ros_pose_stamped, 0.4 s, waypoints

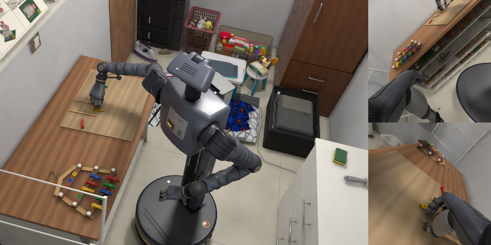R 158 -619 35, 1 -1 -100, 80 60 0, 24, tips 15 27 125, 21 66 126, 4 66 126, -11 48 117, -21 39 60. L 199 137 35, 0 0 -100, -50 86 0, 96, tips 15 12 123, 21 -106 124, 4 -106 125, -13 -107 122, -28 -104 102. Base. Camera 870 747 1622, -49 -46 -74, -77 63 11
right_pose: {position: {x: 0.1584, y: -0.6185, z: 0.0349}, orientation: {x: 0.446, y: 0.895, z: -0.001, w: 0.005}}
right_gripper: {position: 0.0239}
right_thumb: {thumb_x: 0.0146, thumb_y: 0.0272, thumb_z: 0.1249}
right_index: {index_x: 0.0210, index_y: 0.0659, index_z: 0.1256}
right_middle: {middle_x: 0.0044, middle_y: 0.0663, middle_z: 0.1256}
right_ring: {ring_x: -0.0111, ring_y: 0.0481, ring_z: 0.1167}
right_little: {little_x: -0.0212, little_y: 0.0391, little_z: 0.0597}
left_pose: {position: {x: 0.1991, y: 0.1370, z: 0.0351}, orientation: {x: 0.260, y: -0.966, z: 0.000, w: 0.001}}
left_gripper: {position: 0.0960}
left_thumb: {thumb_x: 0.0151, thumb_y: 0.0120, thumb_z: 0.1231}
left_index: {index_x: 0.0211, index_y: -0.1057, index_z: 0.1242}
left_middle: {middle_x: 0.0040, middle_y: -0.1062, middle_z: 0.1253}
left_ring: {ring_x: -0.0125, ring_y: -0.1069, ring_z: 0.1215}
left_little: {little_x: -0.0281, little_y: -0.1044, little_z: 0.1022}
base: {forward: 0.0000, left: 0.0000, turn_left: 0.000}

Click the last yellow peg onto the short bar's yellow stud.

right_pose: {position: {x: 0.1775, y: -0.6034, z: 0.0506}, orientation: {x: 0.449, y: 0.893, z: -0.001, w: 0.004}}
right_gripper: {position: 0.0243}
right_thumb: {thumb_x: 0.0145, thumb_y: 0.0273, thumb_z: 0.1249}
right_index: {index_x: 0.0210, index_y: 0.0660, index_z: 0.1257}
right_middle: {middle_x: 0.0044, middle_y: 0.0664, middle_z: 0.1256}
right_ring: {ring_x: -0.0111, ring_y: 0.0479, ring_z: 0.1166}
right_little: {little_x: -0.0211, little_y: 0.0390, little_z: 0.0600}
left_pose: {position: {x: 0.1989, y: 0.1373, z: 0.0350}, orientation: {x: 0.260, y: -0.966, z: 0.000, w: 0.001}}
